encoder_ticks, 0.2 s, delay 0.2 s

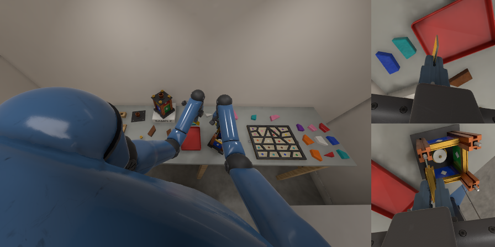R joints -32 42 60 -7 -106 36, 579 64 202, -1 -14 -99, -10 -99 14, 11. L joints 2 23 90 0 -113 -98, 560 235 185, 0 0 -100, -100 10 0, 2. Torso joints 777. Base. Camera 92 36 891, 48 28 -83, 51 -86 0
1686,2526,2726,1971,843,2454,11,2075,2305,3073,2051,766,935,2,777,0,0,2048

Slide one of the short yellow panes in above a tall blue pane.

1682,2464,2808,1965,892,2457,0,2076,2305,3073,2052,766,935,0,777,0,0,2048
